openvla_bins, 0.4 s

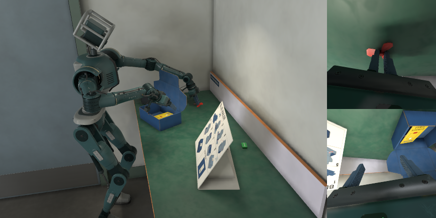R 23 -15 1738, 48 40 78, -78 -22 59, 93. L 258 -47 2273, 39 87 31, 28 -43 86, 13. Base. Camera 944, -6 -91 -42

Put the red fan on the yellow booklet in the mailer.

128 128 128 128 128 128 215 124 108 119 128 127 127 22 128 128 128
